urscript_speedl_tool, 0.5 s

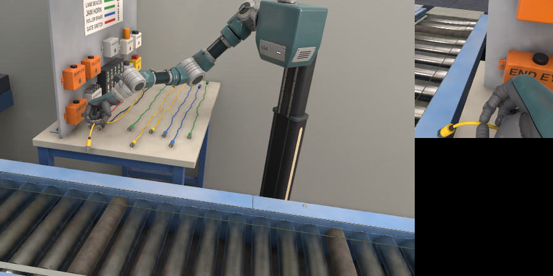R -362 573 1222, -12 84 -54, -97 1 23, 0, tips 18 37 107, 20 51 108, 7 44 68, -10 41 60, -22 40 55. Base. Camera 1486, 4 43 90, 100 -9 0

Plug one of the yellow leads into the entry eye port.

speedl(in_tool([-0.046, -0.039, -0.067, 0.06, 0.00, -0.10]), a=5)
rq_move(255)
set_thumb([0.000, 0.000, 0.000])
set_index([0.000, 0.000, 0.000])
set_middle([0.000, 0.000, 0.000])
set_ring([0.000, 0.000, 0.000])
set_little([0.000, 0.000, 0.000])
set_base([0.000, 0.000, 0.000])
